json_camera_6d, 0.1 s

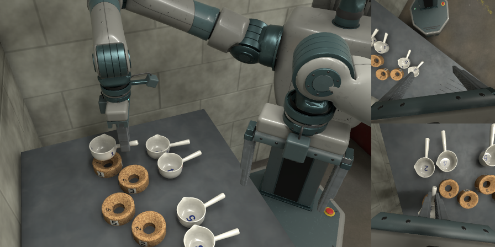R -162 56 891, -1 75 67, 9 66 -74, 11. L 175 120 599, 0 75 66, 91 27 -31, 128. Camera 721, 0 -75 -66
{"right": {"position": [-0.162, 0.056, 0.891], "rotation": [0.996, -0.050, 0.070, 0.086, 0.664, -0.743], "gripper": 0.011}, "left": {"position": [0.175, 0.120, 0.599], "rotation": [0.414, -0.603, 0.682, 0.910, 0.275, -0.309], "gripper": 0.128}}

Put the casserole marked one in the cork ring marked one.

{"right": {"position": [-0.162, 0.066, 0.900], "rotation": [0.996, -0.057, 0.064, 0.086, 0.657, -0.749], "gripper": 0.000}, "left": {"position": [0.175, 0.120, 0.599], "rotation": [0.413, -0.603, 0.683, 0.911, 0.276, -0.308], "gripper": 0.128}}
